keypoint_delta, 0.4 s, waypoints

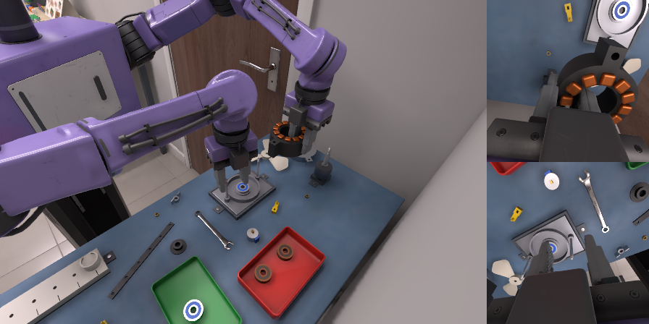R -18 410 380, 1 100 1, -90 1 -44, 46. L 143 374 470, 0 100 0, -70 0 72, 28. Base. Camera 544, 1 68 73, 100 -1 0

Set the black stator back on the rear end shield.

R448540334504500466491499530 L387526465516500483477501523 B500500500
